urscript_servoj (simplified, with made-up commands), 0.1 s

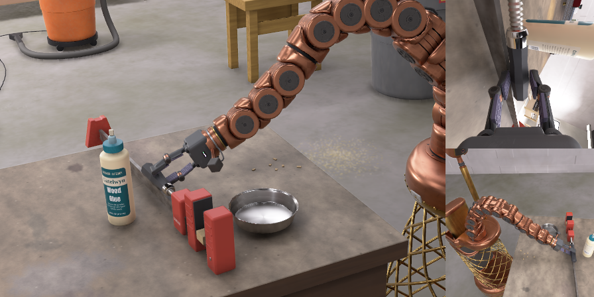R joints -21 15 9 24 2 -7 69, 804 194 66, 85 23 -47, 43 20 88, 34. Torso joints 592. Camera 631 1598 812, 2 -90 -44, -100 0 -4
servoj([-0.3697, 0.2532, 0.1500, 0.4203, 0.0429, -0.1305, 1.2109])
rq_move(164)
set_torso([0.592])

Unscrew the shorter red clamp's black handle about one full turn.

servoj([-0.3664, 0.2529, 0.1489, 0.4153, 0.0397, -0.1147, 1.2087])
rq_move(137)
